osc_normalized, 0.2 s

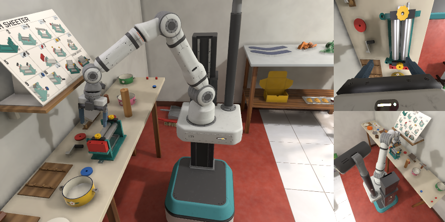R 386 -451 167, 14 -14 -98, -7 99 -15, 92. Base. Camera 1151 75 713, -84 -20 -51, -20 98 -6

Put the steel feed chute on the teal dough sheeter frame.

[-0.269, -0.171, -0.006, -0.215, -0.197, -0.018, -0.67, 0.000, 0.000, 0.000]
